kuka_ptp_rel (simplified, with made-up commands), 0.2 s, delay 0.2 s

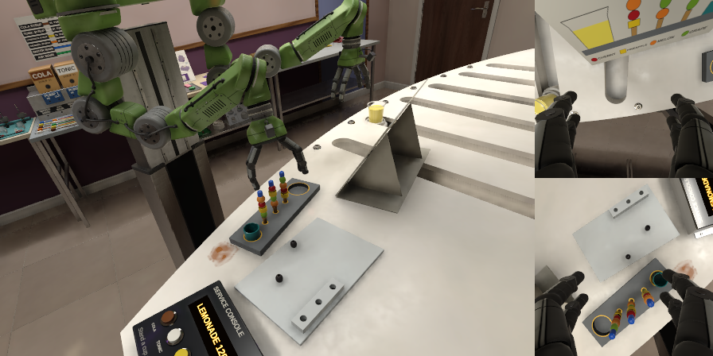R joints -23 -33 91 61 115 135 -82, 479 -89 195, 29 -14 -95, -64 -76 -8, 110, tips 18 -63 147, 18 62 147, -18 62 147, -18 -63 147. L joints 34 -6 96 27 72 -162 112, 447 442 241, 0 0 -100, -28 -96 0, 126, tips 18 74 147, 18 -74 147, -18 -74 147, -18 74 147. Torso joints 828. Base. Camera 881 -604 595, -55 65 -52, 80 58 -14

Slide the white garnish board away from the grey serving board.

R: PTP_REL {A1 2.96, A2 -1.56, A3 -0.55, A4 2.73, A5 3.42, A6 -4.75, A7 -5.86}
R: GRIP(110.1)
